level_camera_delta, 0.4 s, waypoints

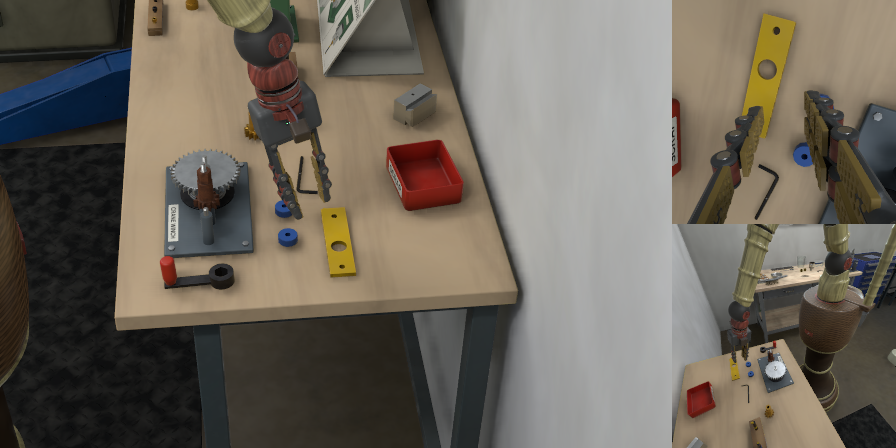R -35 1090 1307, 21 98 -4, -90 17 -40, 39. Camera 1181, 1 66 75, 100 -1 0

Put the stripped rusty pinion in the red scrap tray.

R433449516481462475501
